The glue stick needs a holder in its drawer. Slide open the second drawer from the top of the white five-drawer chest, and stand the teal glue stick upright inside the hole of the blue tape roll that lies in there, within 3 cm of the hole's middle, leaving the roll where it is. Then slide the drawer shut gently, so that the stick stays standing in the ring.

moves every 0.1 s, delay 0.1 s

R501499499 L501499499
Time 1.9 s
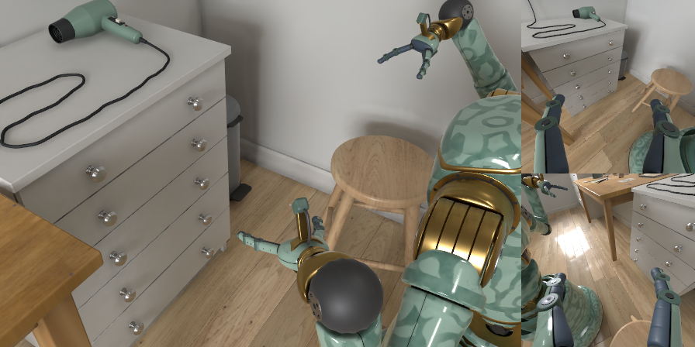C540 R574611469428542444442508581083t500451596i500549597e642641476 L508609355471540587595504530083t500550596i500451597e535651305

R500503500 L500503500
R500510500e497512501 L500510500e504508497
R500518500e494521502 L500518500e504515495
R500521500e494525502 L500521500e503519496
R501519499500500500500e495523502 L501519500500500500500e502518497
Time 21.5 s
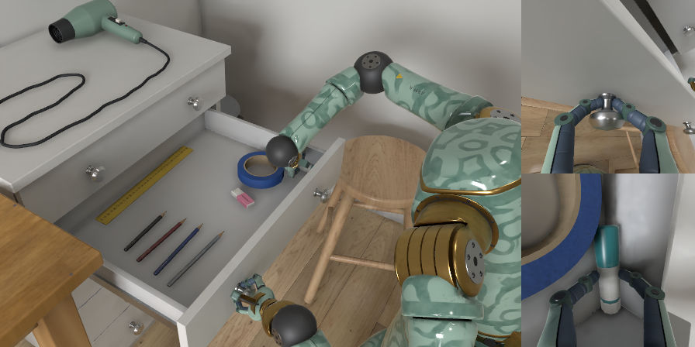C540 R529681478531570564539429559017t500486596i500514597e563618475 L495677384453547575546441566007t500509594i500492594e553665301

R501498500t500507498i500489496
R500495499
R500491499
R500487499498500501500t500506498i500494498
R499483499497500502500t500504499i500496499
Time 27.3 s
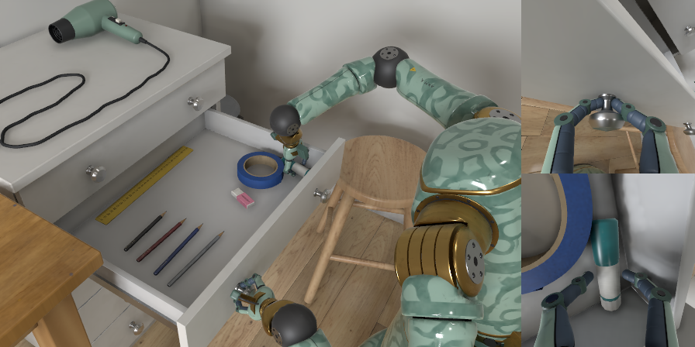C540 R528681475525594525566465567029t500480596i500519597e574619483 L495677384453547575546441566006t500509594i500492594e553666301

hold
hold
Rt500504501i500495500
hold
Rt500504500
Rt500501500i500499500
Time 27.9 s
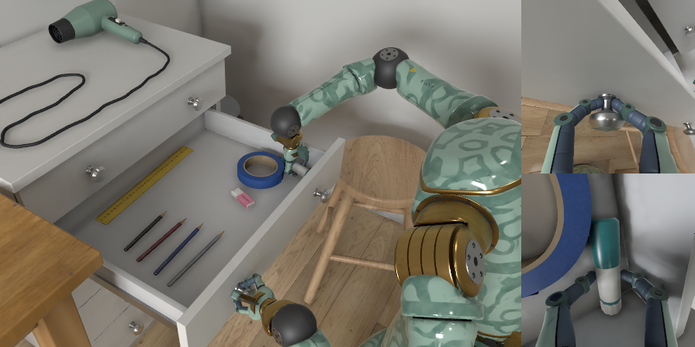C540 R528682475524594525566465567022t500484596i500517597e574619483 L495677384453547575546441566006t500509594i500492594e553666301

Rt500505499i500492498
R501499500t500509497i500486495
R501495500t500510496i500484494
R501490500t500511496
R500484500
R498480498 Lt500488494i500517492
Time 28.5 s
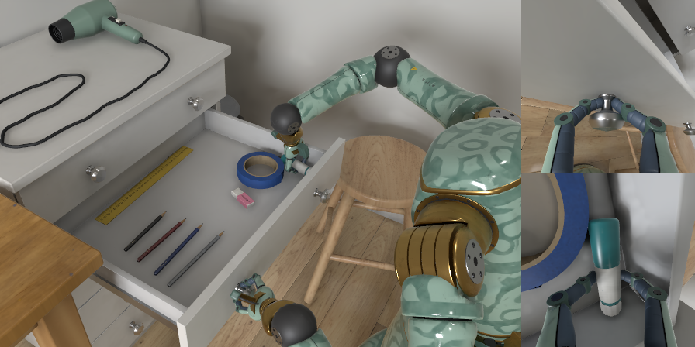C540 R528678475524594525566465567020t500485596i500515596e575617483 L495677384453547575546441566006t500509594i500492594e553666301

R491480492498499501500e492490494
R482483486496498503500
R473490480495496504500
R467497474493495505500
R464499471493495506500
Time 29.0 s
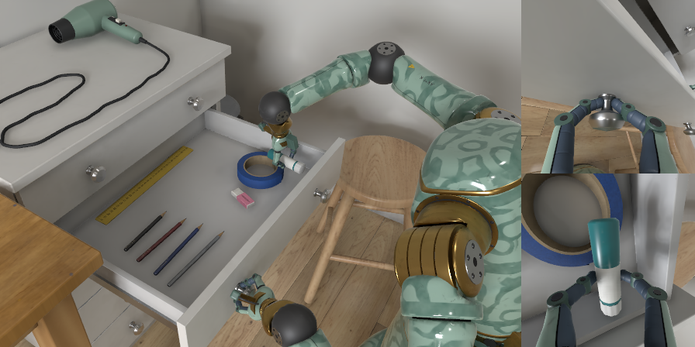C540 R518671468519596520564472571020t500485596i500515596e570615480 L495677384453547575546441566006t500509594i500492594e553666301

R463499471493495506500
R464500471492495506500e475507475
R465501471492495506500e476507473
R469503473494495506500
R473507475495496505500
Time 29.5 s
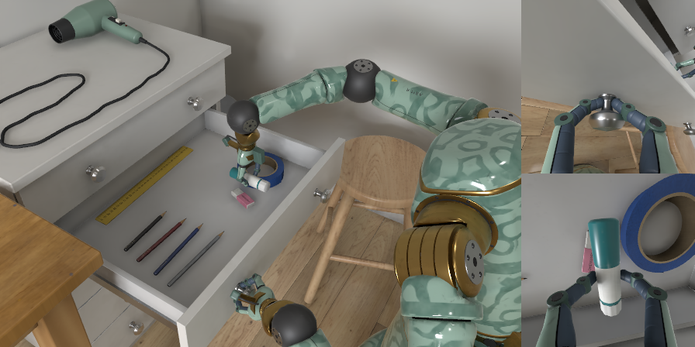C540 R496672450506600506558491581020t500485596i500515596e554619465 L495677384453547575546441566006t500509594i500492594e553666301

R477508478495497504500
R481508480496497503500
R486507485497498503500
R491505489498499502500
R496502494
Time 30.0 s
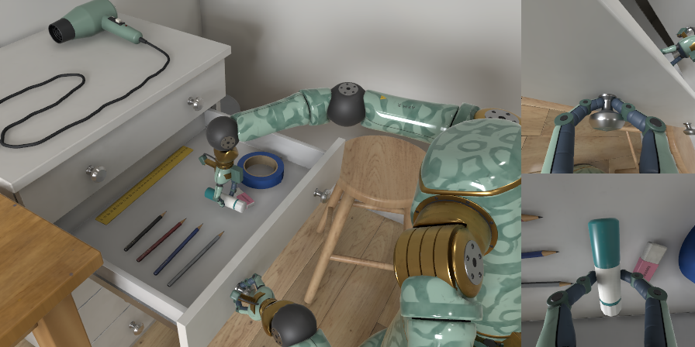C540 R485677441500600500555500584020t500485596i500515596e547625454 L495677384453547575546441566006t500509594i500492594e553666301

hold
hold
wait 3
R502498501
hold
hold
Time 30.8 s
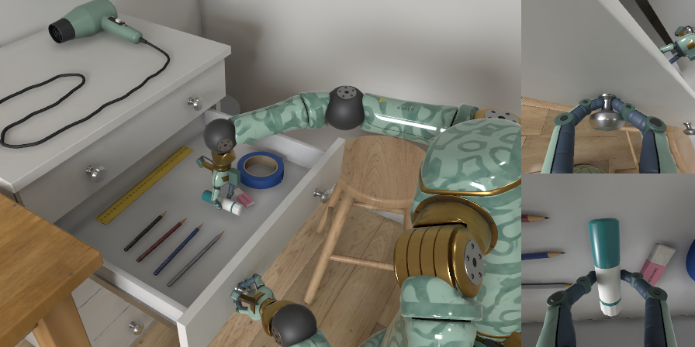C540 R485677440500600500555500584020t500485596i500515596e546625453 L495677384453547575546441566006t500509594i500492594e553666301

hold
R502504501
R502509501
R502510500
R502509499
R501505500
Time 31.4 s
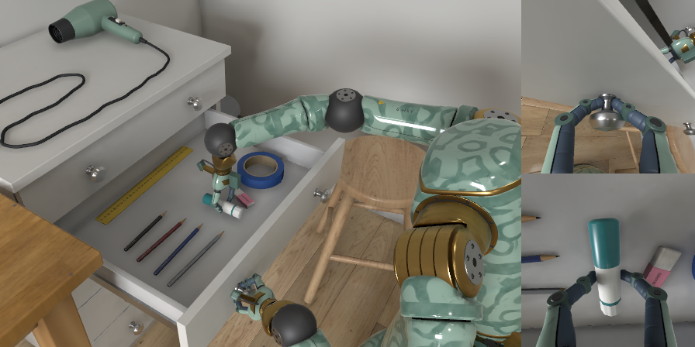C540 R485680441500600500555500584020t500485596i500515596e546627453 L495677384453547575546441566006t500509594i500492594e553666301

R501501500
hold
hold
Rt500508498i500489497
Rt500503499i500496499
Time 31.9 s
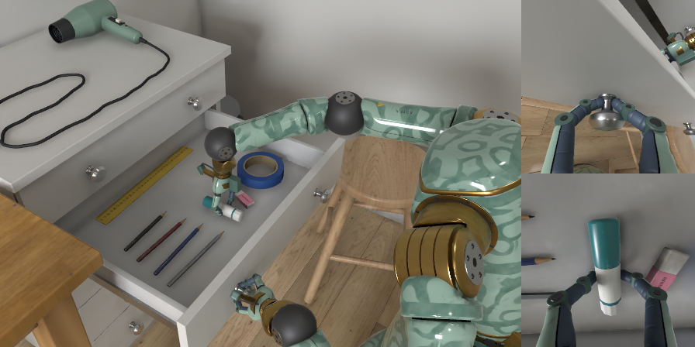C540 R485682440500600500555500584020t500485596i500515596e546628452 L495677384453547575546441566006t500509594i500492594e553666301

Rt500499500i500501500
R501497500t500497500i500503500
R501490501t500495500i500505500
R501481502t500489500i500511500
R501474507502500503500t500491500i500509500
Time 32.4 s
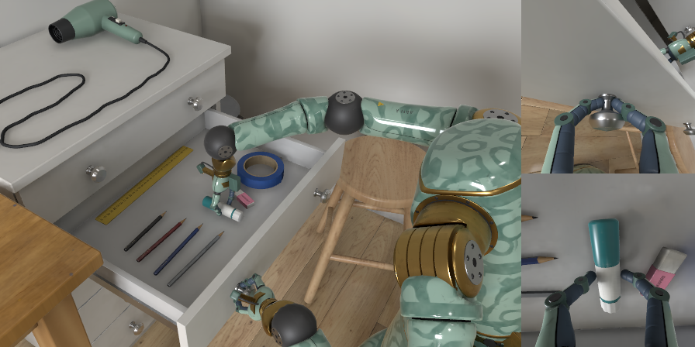C540 R485680441500600500555500584026t500482596i500519597e546627453 L495677384453547575546441566006t500509594i500492594e553666301

R501470514504499507500i500506500e507479514
R500473520506499511500
R499479525508499514500
R498481527509499515500
R498482528509499515500
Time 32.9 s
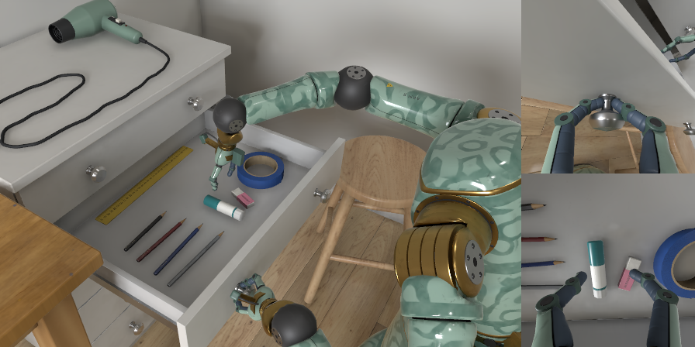C540 R484667449485598509554501584043t500473596i500527597e552617461 L495677384453547575546441566006t500509594i500492594e553666301

R498482528509499515500
R498482527509500515500
R498482527509500515500
R498482528509499515500
R499482528509499515500e515494513
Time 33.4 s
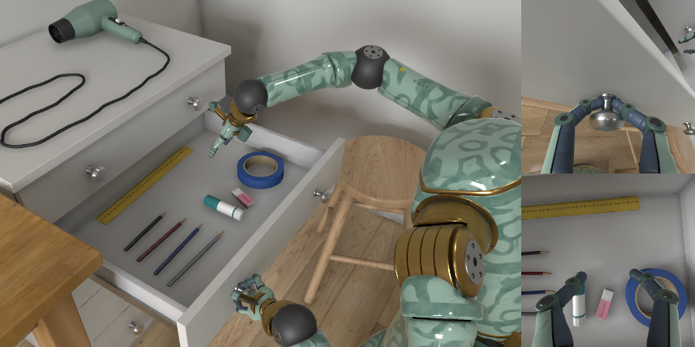C540 R482656467456585527552500585043t500473596i500527597e562611473 L495677384453547575546441566006t500509594i500492594e553666301

R499482527509499515500e515495512
R498483527509499515500e514498511
R497483528508499515500e512501510
R492486529508499514500e507504506
R486491530508499513500e498508501
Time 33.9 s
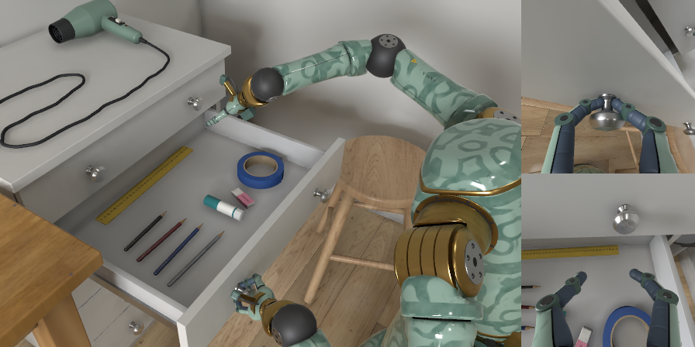C540 R479646482434564539551501586043t500473596i500527597e570610479 L495677384453547575546441566006t500509594i500492594e553665301

R481499527505500509500
R479505521502500505500
R480506514
R485506510
R492504505
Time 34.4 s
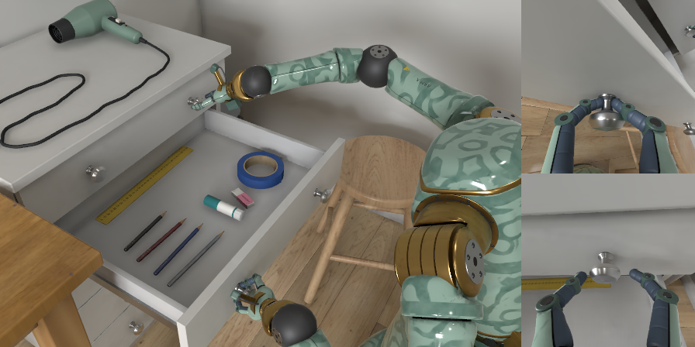C540 R469647494427553542550500587043t500473596i500527597e564615475 L495677384453547575546441566006t500509594i500492594e553666301

hold
hold
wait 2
R501499500t500505500i500495500
hold
R500499499t500505500i500495500
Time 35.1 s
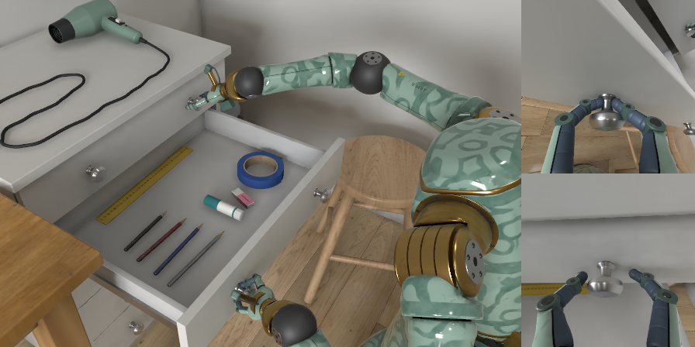C540 R467648495427553542550500587037t500476596i500524597e562617473 L495677384453547575546441566006t500509594i500492594e553666301

Rt500505500i500495500
Rt500505500i500495500
Rt500505500i500495500
Rt500499500i500495500
Rt500499500i500495500
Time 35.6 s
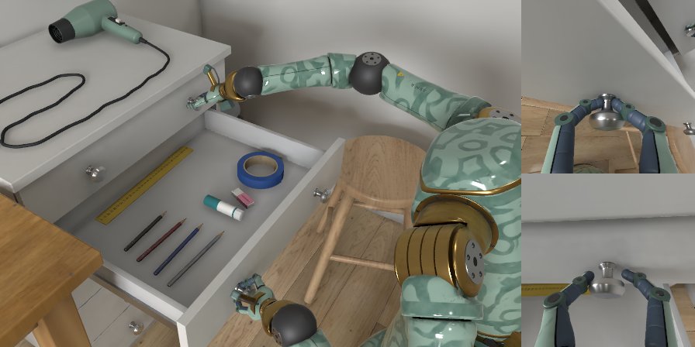C540 R467648495427553542550500587026t500481597i500518597e561617473 L495677384453547575546441566006t500509594i500492594e553666301

Ri500495500
Ri500495500
Ri500495500
Ri500495500
R504499497i500495500
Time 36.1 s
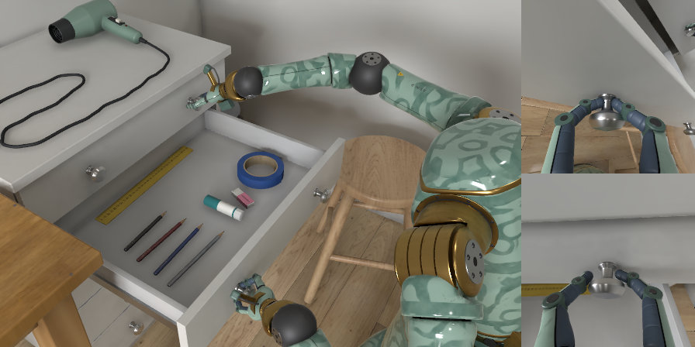C540 R467648495427553542550500587022t500479597i500512597e561617473 L495677384453547575546441566006t500509594i500492594e553666301

R508499495t500505499i500494498 Li500518491
R511499494t500511497i500485493
R513500492t500517494i500476486
R514500491t500520492i500471481
R514499492t500520492i500471480
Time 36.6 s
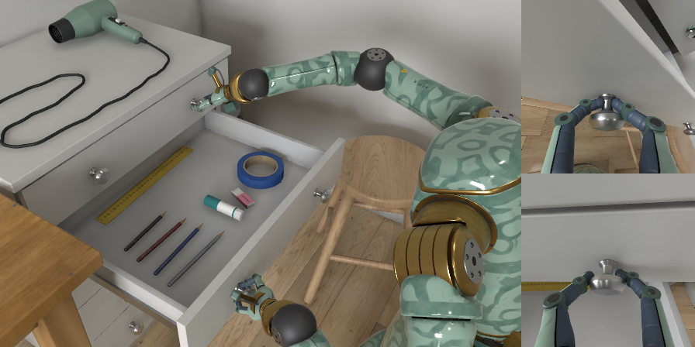C540 R470648493426553542550500587019t500481596i500511597e564616476 L495677384453547575546441566006t500509594i500492594e553665301

R509499495i500475484
Rt500518493i500477486
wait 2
Rt500509497i500487494
R502499500501500501500t500499500i500499500
Rt500498500i500502500e500507501
